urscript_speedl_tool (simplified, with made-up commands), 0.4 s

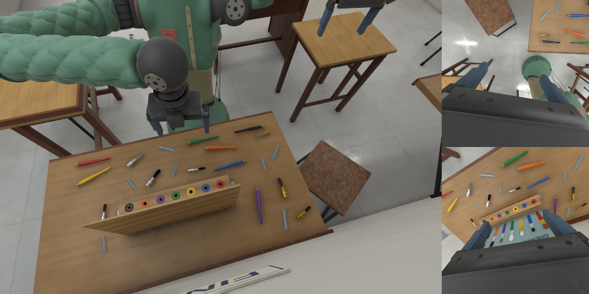R -100 464 288, 0 100 0, 100 0 7, 110. L 346 386 576, 0 100 0, -100 0 -7, 110. Base. Camera 807, 0 89 45, 100 0 0

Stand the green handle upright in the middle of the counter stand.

right: speedl(in_tool([0.001, -0.001, -0.001, 0.00, 0.00, 0.00]), a=5)
right: rq_move(0)
left: speedl(in_tool([-0.001, 0.001, -0.001, 0.00, 0.00, 0.00]), a=5)
left: rq_move(0)
set_base([-0.035, 0.130, 0.401])
